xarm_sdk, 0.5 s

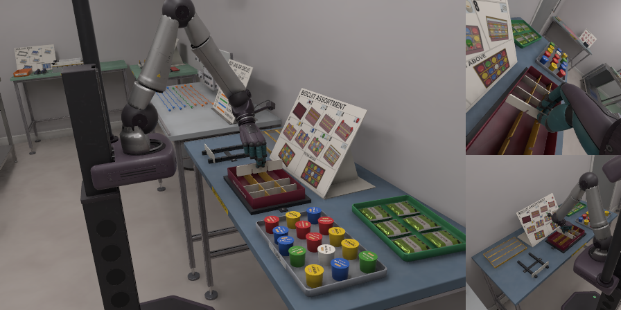R 420 -103 937, 2 -3 -100, -1 -100 3, 0, tips 14 39 124, 23 51 125, 6 52 125, -10 43 56, -22 41 51. Base. Camera -22 -1389 1460, 25 91 -34, 95 -29 -7
arm.set_servo_cartesian([420.2, -103.3, 936.8, 178.2, -1.0, -0.6])
arm.set_gripper_position(0)
arm.move_thumb(13.9, 38.9, 123.7)
arm.move_index(23.2, 51.0, 125.5)
arm.move_middle(5.6, 51.7, 125.1)
arm.move_ring(-10.3, 42.9, 55.8)
arm.move_little(-21.7, 41.4, 50.8)
base.move(0.0, 0.0, 0.0)

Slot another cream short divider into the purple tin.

arm.set_servo_cartesian([420.1, -104.9, 903.9, 175.7, -2.4, -1.3])
arm.move_thumb(15.9, 54.9, 117.7)
arm.move_index(21.7, 42.5, 121.6)
arm.move_middle(5.2, 43.8, 121.1)
arm.move_ring(-10.1, 42.4, 55.9)
arm.move_little(-21.3, 41.4, 50.7)
